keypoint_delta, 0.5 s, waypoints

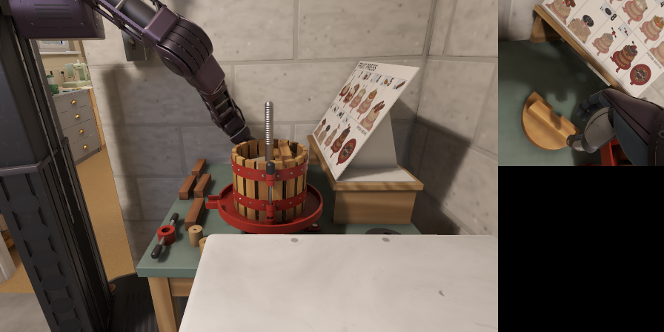R 23 341 795, 0 100 0, 100 0 -8, 33, tips 12 16 105, 20 62 105, 5 62 105, -8 34 55, -18 33 50. Base. Camera 423, -1 38 93, 100 3 0

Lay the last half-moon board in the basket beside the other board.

R500544500497500502506500502t500500500i500500500r499500500l500500500 B500500500
